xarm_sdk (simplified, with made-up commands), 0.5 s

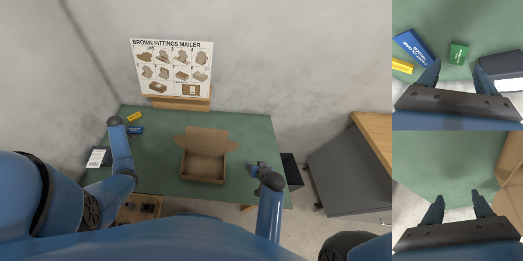R 428 -249 136, 58 1 -82, -1 100 0, 60. L 522 541 85, 13 32 -94, -93 38 0, 71. Base. Head 8 55. Camera 102 10 876, 57 8 -82, 14 -99 0
right.set_servo_cartesian([428.2, -249.0, 136.0, 179.9, 35.2, -179.4])
right.set_gripper_position(542)
left.set_servo_cartesian([521.6, 541.2, 84.7, -179.9, 20.1, -112.2])
left.set_gripper_position(638)
base.move(0.0, 0.0, 0.0)
head.move(8.1, 55.0)

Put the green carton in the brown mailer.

right.set_servo_cartesian([428.2, -249.1, 136.1, 179.9, 35.2, -179.4])
left.set_servo_cartesian([527.3, 555.4, 35.4, -179.9, 20.1, -112.7])
left.set_gripper_position(665)
base.move(0.2, 0.0, 0.0)
head.move(8.0, 55.0)
